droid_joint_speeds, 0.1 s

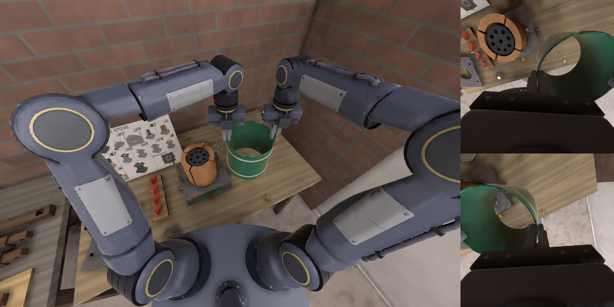R joints -24 13 -10 92 -18 81 20, 422 -189 1185, -1 0 -100, -2 -100 0, 3. L joints -22 34 28 79 -29 87 51, 426 -17 1186, 0 0 -100, -3 -100 0, 3. Torso joints 588. Base. Camera 45 -6 1593, 60 -4 -80, -6 -100 0

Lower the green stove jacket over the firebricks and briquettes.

[-0.31, 0.42, 0.20, -0.83, 0.08, 0.58, 0.25, 1.00, 0.40, -0.32, 0.16, -0.26, 0.00, 0.47, -0.27, 1.00, -0.003, 0.000, 0.000, 0.00]
